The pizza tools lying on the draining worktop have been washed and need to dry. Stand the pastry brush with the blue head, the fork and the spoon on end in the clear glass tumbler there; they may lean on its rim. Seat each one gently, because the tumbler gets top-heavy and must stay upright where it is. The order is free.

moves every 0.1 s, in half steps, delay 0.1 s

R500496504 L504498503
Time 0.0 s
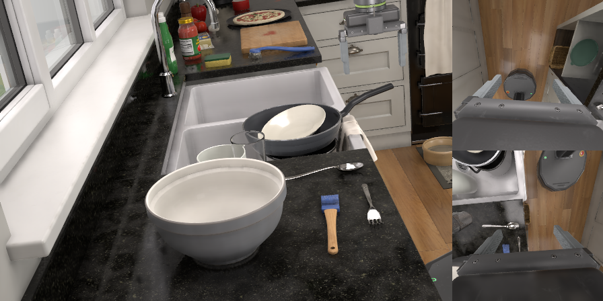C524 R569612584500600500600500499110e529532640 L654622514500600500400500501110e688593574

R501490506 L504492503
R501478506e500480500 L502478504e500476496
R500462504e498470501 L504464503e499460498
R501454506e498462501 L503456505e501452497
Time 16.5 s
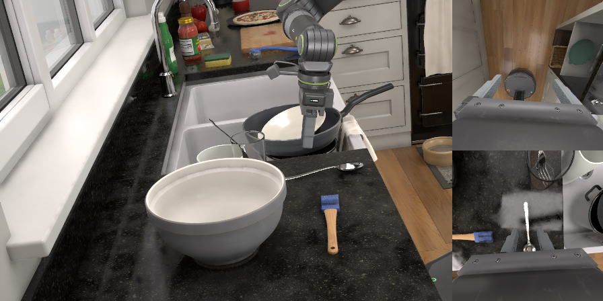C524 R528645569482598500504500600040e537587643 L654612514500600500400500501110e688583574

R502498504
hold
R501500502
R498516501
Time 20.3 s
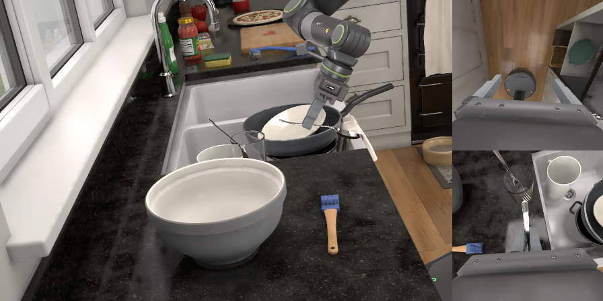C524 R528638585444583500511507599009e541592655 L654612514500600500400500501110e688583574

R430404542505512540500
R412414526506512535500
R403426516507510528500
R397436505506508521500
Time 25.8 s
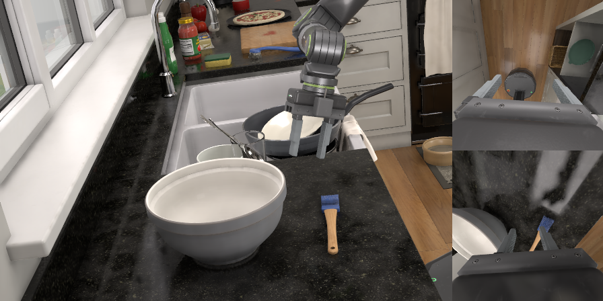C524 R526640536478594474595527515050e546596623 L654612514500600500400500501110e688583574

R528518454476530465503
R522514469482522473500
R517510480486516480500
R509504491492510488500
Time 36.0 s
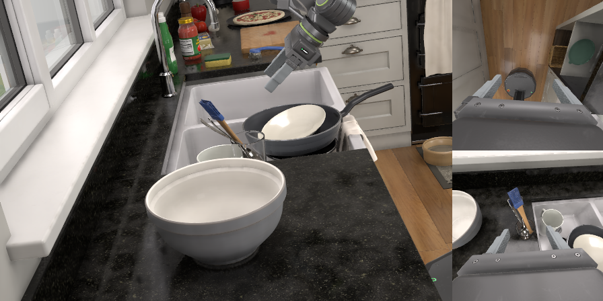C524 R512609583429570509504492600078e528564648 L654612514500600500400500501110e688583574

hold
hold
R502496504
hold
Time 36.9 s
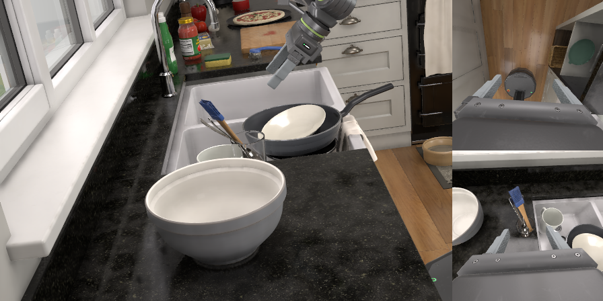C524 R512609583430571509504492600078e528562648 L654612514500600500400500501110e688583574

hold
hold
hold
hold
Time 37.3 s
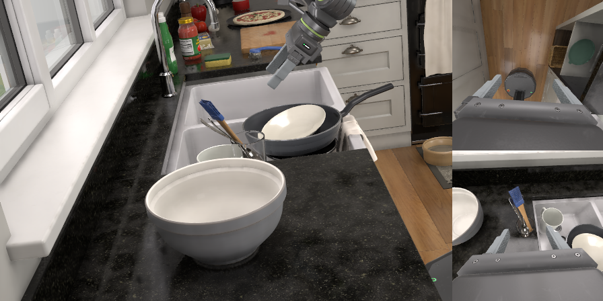C524 R512609583430571509504492600078e528562648 L654612514500600500400500501110e688583574

hold
hold
hold
hold
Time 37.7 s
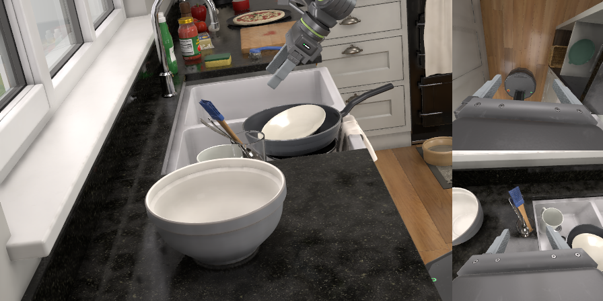C524 R512609583430571509504492600078e528562648 L654612514500600500400500501110e688583574

done
